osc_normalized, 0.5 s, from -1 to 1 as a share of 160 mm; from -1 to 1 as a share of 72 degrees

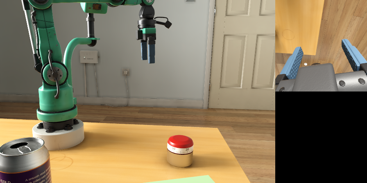R 253 140 238, 3 6 -100, -34 94 5, 76. Camera 308 -610 289, -11 97 -21, 99 12 0

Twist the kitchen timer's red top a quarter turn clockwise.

[0.025, -0.096, -0.019, 0.023, -0.015, -0.123, -1.00]
